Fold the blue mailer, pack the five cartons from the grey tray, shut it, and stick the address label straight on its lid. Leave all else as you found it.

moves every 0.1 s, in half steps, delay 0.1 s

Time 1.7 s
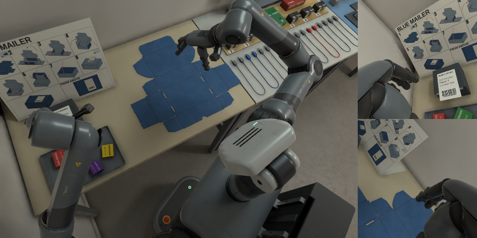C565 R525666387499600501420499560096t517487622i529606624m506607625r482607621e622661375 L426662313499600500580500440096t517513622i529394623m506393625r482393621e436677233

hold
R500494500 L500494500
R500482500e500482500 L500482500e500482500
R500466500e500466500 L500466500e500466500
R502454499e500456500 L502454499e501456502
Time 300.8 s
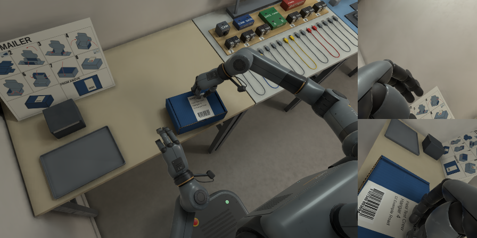C565 R540711377495600501401495487010t518534624i525560625m506560625r487540567e645673349 L501689320454547576524588460041t517482623i526425625m506424624r487460567e507687188

hold
R501504502
R501494502
R500484494t498497501
R497480457t499500500
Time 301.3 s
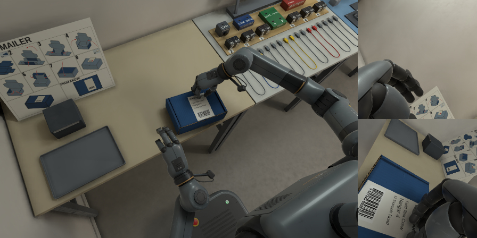C565 R540710378495600501401495487013t516531624i525560625m506560625r487540567e645673349 L501689320454547576524588460041t517482623i526425625m506424624r487460567e507687188

R495484419t501502500e518510491
R499494405
R501502413
R501512444
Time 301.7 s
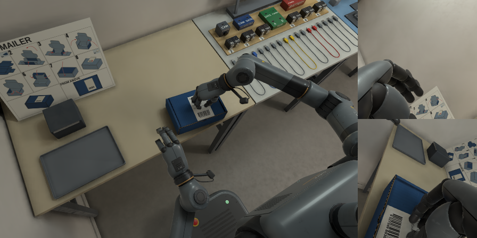C565 R539708361495600501401495487011t516533624i525560625m506560625r487540567e649674347 L501689320454547576524588460041t517482623i526425625m506424624r487460567e507688188

R502516477
R502518493
R501518498
R500512500
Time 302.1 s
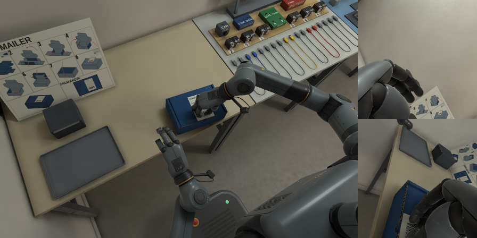C565 R540711356495600501401495487011t517533624i525560625m506560625r487540567e651676346 L501689320454547575524588459041t517482623i526425625m506424624r487460567e507688187

R499506502
R495506512
R490506525
R485506537t499501499
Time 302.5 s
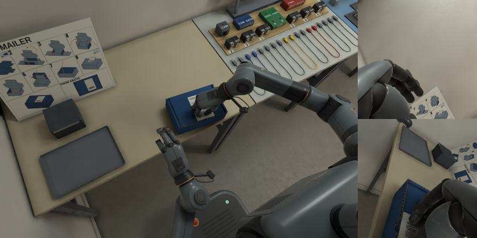C565 R539712357495600501401495487011t518533624i525560625m506560625r487540567e650676346 L502689320454547576524588460041t517482623i526425625m506424624r487460567e507688188

R483506544
R483504546
R483504546
R485504543t498498501
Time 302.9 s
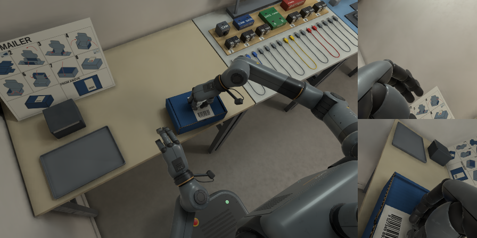C565 R536712366495600500401495487009t518535623i525560625m506560625r487540567e645675347 L501689320454547576524588460041t517482623i526425625m506424624r487460567e507688187

R485504537
R489504530t497498501
R493504520
hold
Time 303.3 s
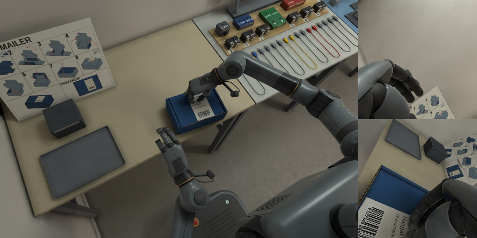C565 R533711372495600500401495487010t517534623i525560625m506560625r487540567e640674349 L501689320454547576524588460041t517482623i526425625m506424624r487460567e507688187

Rt498498500
R501506504t498498500
hold
R501504504t498497501
R501494504
R506484498
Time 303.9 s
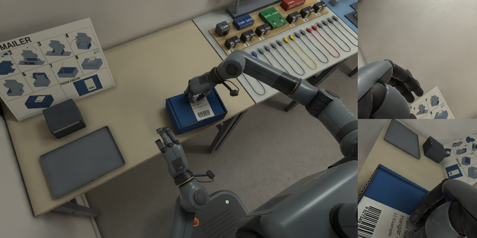C565 R533711373495600501401495487010t516534624i525560625m506560625r487540567e640674349 L501689320454547576524588460041t517482623i526425625m506424624r487460567e507688187

R527480476t500499500
R553484451t501501500
R563492440
R557500441t501502500
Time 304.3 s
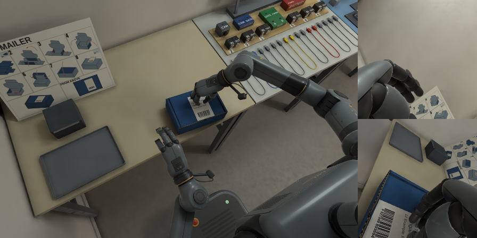C565 R540708366495600501401495487012t516532624i525560625m506560625r487540567e647673348 L501689320454547576524588460041t517482623i526425625m506424624r487460567e507688188

R537512461498498499500
R516520481
R503520495
R500518500500500500500
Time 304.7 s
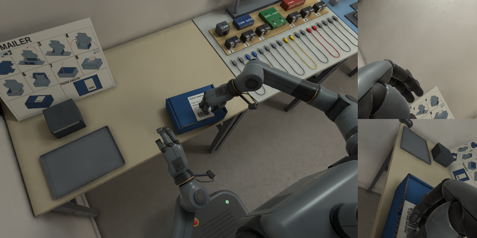C565 R547711359495600500401495487010t516534624i525560625m506560625r487540567e657674345 L501689320454547576524588460041t517482623i526425625m506424624r487460567e507688188

R500510500
R500506500
R495506512
R490506523t501499500
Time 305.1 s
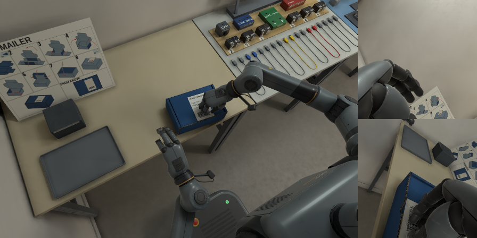C565 R547712359495600501401495487010t516534624i525560625m506560625r487540567e657675344 L502689320454547576524588460041t517482623i526425625m506424624r487460567e507688187

R485506535t500499499
R482506542
R483504546
R483504544t498498500
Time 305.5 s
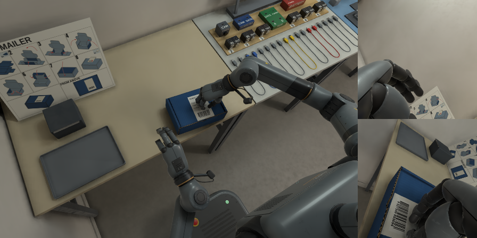C565 R544712366495600500401495487010t518534623i525560625m506560625r487540567e652675346 L501689320454547576524588460041t517482623i526425625m506424624r487460567e507688187

R482502542
R485504537t498498501
R489504528t498498501
R494504518
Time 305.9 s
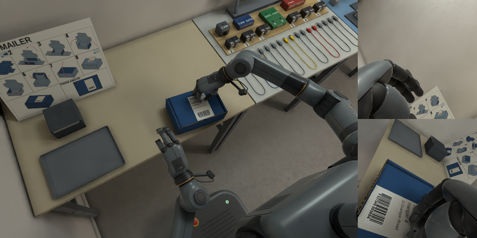C565 R540711374495600500401495487010t518533623i525560625m506560625r487540567e647674348 L501689320454547576524588460041t517482623i526425625m506424624r487460567e507688187

R497504511
Rt498499501
Rt497499501
R501506502
R501506502t498497500i500503500m500502500
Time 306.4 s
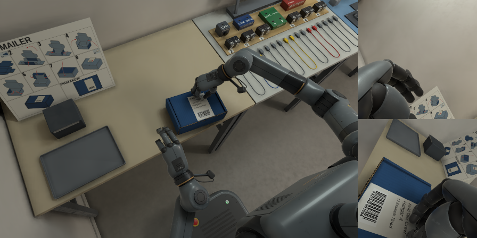C565 R540711376495600500401495487011t517533624i525560625m506560625r487540567e645673349 L501689320454547576524588460041t517482623i526425625m506424624r487460567e507688187

R501498502t498490500i501508500m500508500
R501482504t498482499i501513500m500513500
R502446501t500482499i501512500m500513500
R508416498t501492500i501508500m500508500
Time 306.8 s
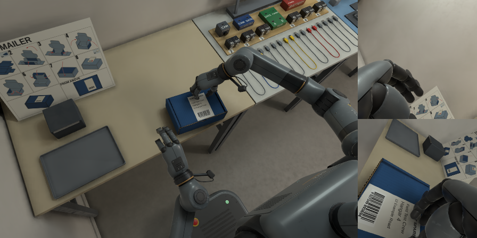C565 R540708376495600500401495487033t515521624i526570625m506571625r487540567e645673349 L501689321454547575524588459041t517482623i526425625m506424624r487460567e507688188

R532416496501504502500t502499500
R561432494500506506500t501502500
R583452494498508509500t501502500e583494476
R595466493498510509500e590496464
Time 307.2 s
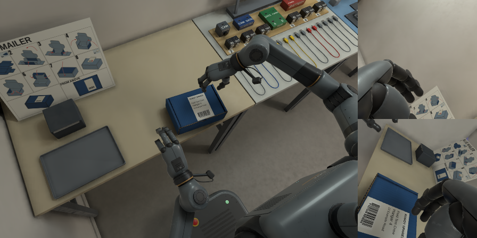C565 R548692375492600501401492490043t517517623i526576625m506576625r487540567e653667350 L501689320454547576524588460041t517482623i526425625m506424624r487460567e507688187

R597474493498510509500
R597474491498508509500
R597474491498508507500
R597474491498508507500
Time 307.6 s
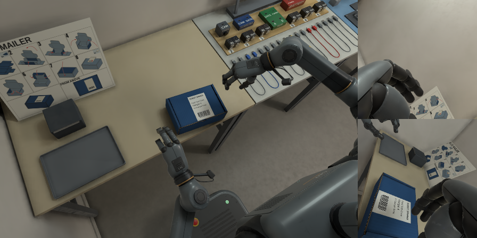C565 R570686374485599501401485497042t517518624i526576625m506576625r487540567e673665341 L501689320454547576524588459041t517482623i526425625m506424624r487460567e507687188

R597474491498510509500e576484430
R589476493500510506500e566492429
R557486495e536496457
R520496499498500501500e511498487
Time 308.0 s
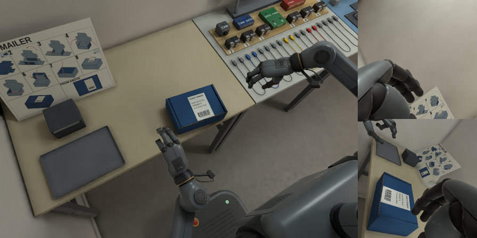C565 R589680372480598502402480504042t517518624i526576625m506576625r487540567e690662326 L502689320454547576523588460041t517482623i526425625m506424624r487460567e507687188

hold
hold
hold
hold
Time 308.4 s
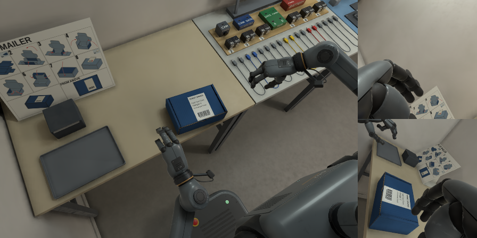C565 R589680372480598502402480504042t517518624i526576625m506576625r487540567e691661325 L501689321454547575524588459041t517482623i526425625m506424624r487460567e507688187

hold
hold
hold
hold
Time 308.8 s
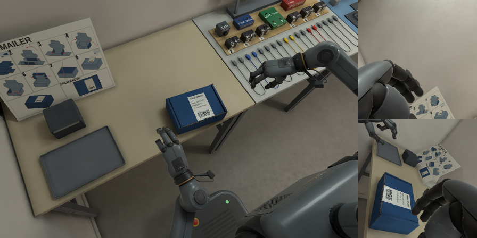C565 R590680372480598502402480504042t517518624i526576625m506576625r487540567e691661325 L501689320454547575524588460041t517482623i526425625m506424624r487460567e507688187

hold
hold
hold
hold
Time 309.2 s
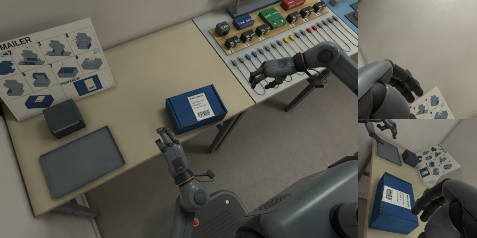C565 R590680372480598502402480504042t517518624i526576625m506576625r487540567e691661325 L501689320454547576524588460041t517482623i526425625m506424624r487460567e507688187

hold
hold
hold
hold
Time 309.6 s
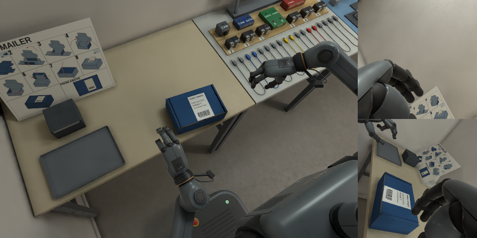C565 R590680372480598502402480504042t517518624i526576625m506576625r487540567e691661325 L501689320454547576524588460041t517482623i526425625m506424624r487460567e507688188

done
